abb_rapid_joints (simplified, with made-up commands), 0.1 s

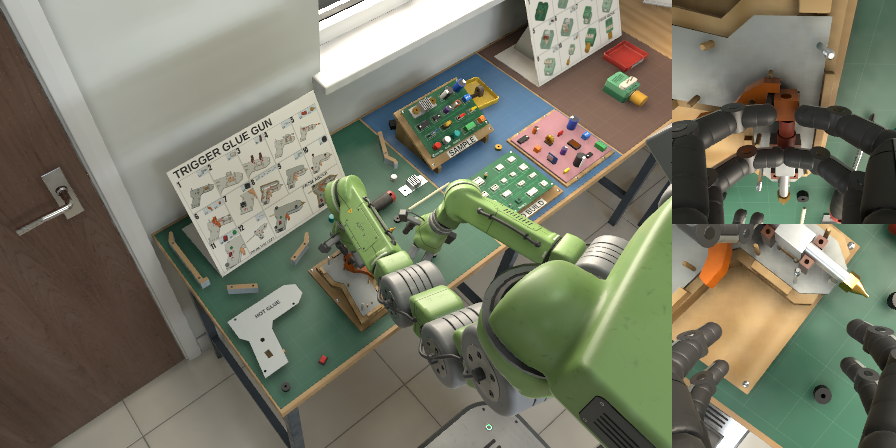R joints -11 -25 63 49 34 -80 82, 510 -69 796, 29 23 -93, 63 -78 0, 103, tips 19 -59 147, 18 60 147, -18 60 147, -18 -60 147. L joints -15 31 16 36 36 -97 -137, 594 33 786, 0 -12 -99, 100 0 0, 12, tips 19 15 130, 18 -13 131, -18 -7 128, -18 7 128. Torso joints 762. Base. Camera -10 543 2009, 47 -35 -81, -60 -80 0
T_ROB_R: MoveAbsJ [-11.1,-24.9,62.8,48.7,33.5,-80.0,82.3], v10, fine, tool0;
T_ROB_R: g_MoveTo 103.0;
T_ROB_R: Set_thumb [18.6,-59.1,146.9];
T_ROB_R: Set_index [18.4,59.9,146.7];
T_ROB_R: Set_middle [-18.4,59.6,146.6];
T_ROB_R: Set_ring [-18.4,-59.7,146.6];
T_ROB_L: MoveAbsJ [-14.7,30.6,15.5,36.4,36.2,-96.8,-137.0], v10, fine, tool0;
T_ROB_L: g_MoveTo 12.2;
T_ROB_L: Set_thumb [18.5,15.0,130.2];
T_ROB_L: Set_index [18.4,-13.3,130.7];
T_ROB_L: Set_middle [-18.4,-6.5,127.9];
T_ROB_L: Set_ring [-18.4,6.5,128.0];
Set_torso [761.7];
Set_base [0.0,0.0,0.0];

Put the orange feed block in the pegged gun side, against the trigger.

T_ROB_R: MoveAbsJ [-9.8,-24.0,68.0,45.6,34.5,-93.1,87.8], v300, fine, tool0;
T_ROB_R: g_MoveTo 85.3;
T_ROB_R: Set_thumb [18.6,-52.1,146.9];
T_ROB_R: Set_index [18.4,47.9,146.7];
T_ROB_R: Set_middle [-18.4,47.6,146.6];
T_ROB_R: Set_ring [-18.4,-47.7,146.6];
T_ROB_L: MoveAbsJ [-14.6,30.5,15.6,36.4,36.3,-96.8,-137.1], v20, fine, tool0;
T_ROB_L: g_MoveTo 15.6;
T_ROB_L: Set_thumb [18.5,17.0,130.2];
T_ROB_L: Set_index [18.4,-14.4,130.7];
T_ROB_L: Set_middle [-18.4,-8.5,127.9];
T_ROB_L: Set_ring [-18.4,8.6,128.0];
Set_base [0.0,-0.1,0.0];
